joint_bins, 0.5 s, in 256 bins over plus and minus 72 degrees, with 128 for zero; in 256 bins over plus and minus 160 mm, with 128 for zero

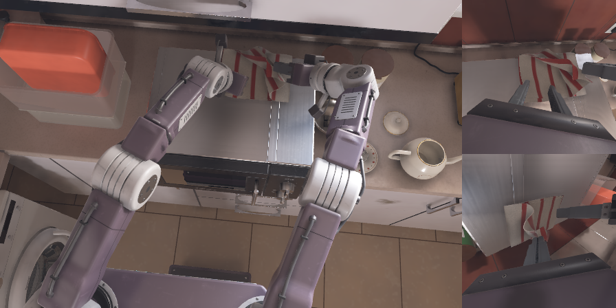R joints 17 64 45 55 60 -52, 700 -179 1264, 51 58 -63, -33 81 48, 2. L joints -24 60 47 -3 41 6, 672 -62 1237, 50 -18 -84, -34 -94 0, 47. Torso joints 918. Camera 158 -109 2122, 32 4 -95, 10 -99 0

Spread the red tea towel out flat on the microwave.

128 128 128 128 128 128 0 128 133 129 128 120 128 109 128
